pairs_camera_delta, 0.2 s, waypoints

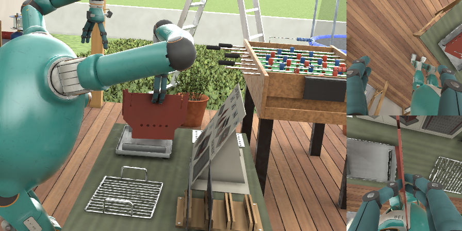R -55 -57 1814, -11 95 28, 17 30 -94, 0, tips 0 -8 145, 12 6 146, -12 6 146. L -329 -307 2236, -7 95 29, 67 26 -69, 126, tips 0 75 145, 12 -74 147, -12 -74 147. Base. Camera 708, 7 -96 -29

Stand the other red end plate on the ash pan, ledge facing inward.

R: position x=-19 y=-2 z=+37 rotation rx=-0.1 ry=+6.6 rz=+2.4 grip=+1 thumb thumb_x=+0 thumb_y=+24 thumb_z=-14 index index_x=+0 index_y=-21 index_z=-12 middle middle_x=+0 middle_y=-17 middle_z=-9 | L: position x=+0 y=+0 z=+0 rotation rx=+0.0 ry=+0.0 rz=-0.1 | base forward=+0 left=+0 turn_left=+0.0
